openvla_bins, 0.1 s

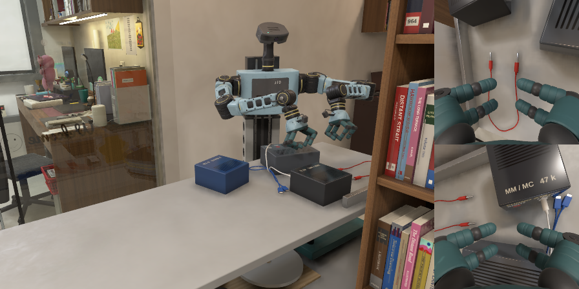R 350 20 1365, 33 94 -4, -91 30 -29, 26, tips 19 -21 109, 19 21 109, -19 21 109, -19 -21 109. L 529 -13 1450, 4 99 -17, -46 17 87, 26, tips 19 21 109, 19 -21 109, -19 -21 109, -19 21 109. Base. Camera 559, -2 -95 -30

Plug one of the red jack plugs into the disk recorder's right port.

129 126 130 127 128 128 60 128 128 128 128 128 128 128 128 128 128 128 128 129 127 130 127 128 128 58 128 128 128 128 128 128 128 128 128 128 128 128 127 129 128
